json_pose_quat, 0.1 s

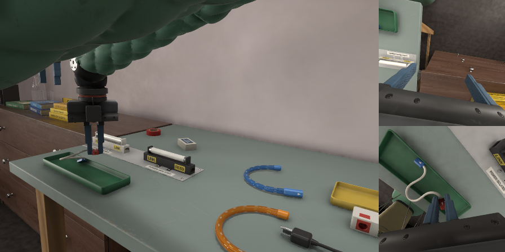R 583 28 73, 0 0 -100, 87 -49 0, 14. L 642 420 222, 0 0 -100, 0 100 0, 110. Camera 272 -529 269, 76 62 -21, 64 -77 4
{"right": {"position": [0.583, 0.028, 0.073], "rotation": [0.001, 0.863, 0.506, -0.001], "gripper": 0.014}, "left": {"position": [0.642, 0.420, 0.222], "rotation": [0.001, 0.000, -1.000, 0.001], "gripper": 0.110}}

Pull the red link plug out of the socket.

{"right": {"position": [0.583, 0.020, 0.067], "rotation": [0.001, 0.903, 0.429, -0.001], "gripper": 0.000}, "left": {"position": [0.642, 0.420, 0.221], "rotation": [0.000, 0.000, -1.000, 0.000]}}
